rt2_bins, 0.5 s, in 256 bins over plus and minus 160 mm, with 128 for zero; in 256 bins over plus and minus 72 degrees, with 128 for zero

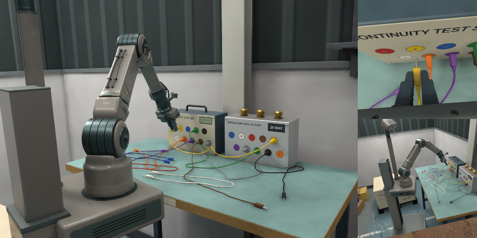R 614 371 126, 49 11 -87, 21 -98 -1, 11. Base. Camera -335 -818 450, 63 76 -18, 77 -64 -4

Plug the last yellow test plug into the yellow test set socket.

0 140 130 129 128 128 128 255 128 128 128
